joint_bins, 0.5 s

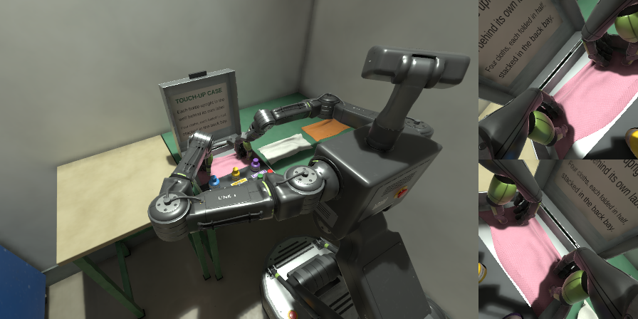R joints 84 -3 -87 87 58 -81 71, 435 163 826, -15 -1 -99, 92 36 -15, 20, tips 15 29 124, 21 64 125, 4 63 125, -13 65 122, -28 67 109. L joints 90 79 -93 117 74 -62 30, 433 335 826, -14 5 -99, -97 20 15, 20, tips 15 -30 124, 21 -64 126, 4 -65 126, -12 -65 122, -28 -67 110. Torso joints 295. Base. Camera -213 531 1497, 65 -34 -68, -47 -88 -1

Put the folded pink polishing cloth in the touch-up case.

132 129 132 134 131 122 131 64 128 128 128 128 130 128 128 130 129 128 129 128 128 130 128 132 131 132 132 132 122 128 61 128 130 128 128 127 127 128 127 128 128 126 128 128 127 128 128 128 128 128
